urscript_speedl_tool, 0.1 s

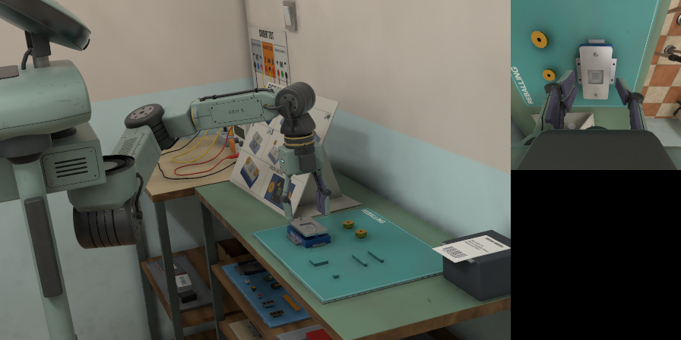R 51 568 1632, 0 100 1, -95 0 -32, 68. Camera 638, -3 27 96, 99 11 0

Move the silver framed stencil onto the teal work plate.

speedl(in_tool([-0.001, 0.000, 0.000, 0.00, 0.00, 0.00]), a=5)
rq_move(111)
